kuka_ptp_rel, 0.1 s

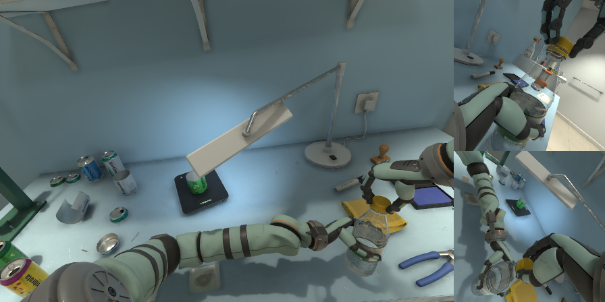R joints 91 28 -54 79 111 -81 11, 540 78 216, 0 0 -100, 20 98 0, 22, tips 13 22 104, 18 54 105, 3 58 105. L joints 31 40 -35 106 43 -20 92, 541 55 93, 13 -96 -25, -99 -14 0, 41, tips 13 -13 104, 18 -68 106, 4 -64 106. Torso joints 189. Camera 164 65 566, 54 63 -56, 69 -71 -14

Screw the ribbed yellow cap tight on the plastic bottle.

R: GRIP(7.1)
L: PTP_REL {A1 0.02, A2 -0.20, A3 0.06, A4 0.01, A5 -0.08, A6 -0.22, A7 0.06}
L: GRIP(25.5)
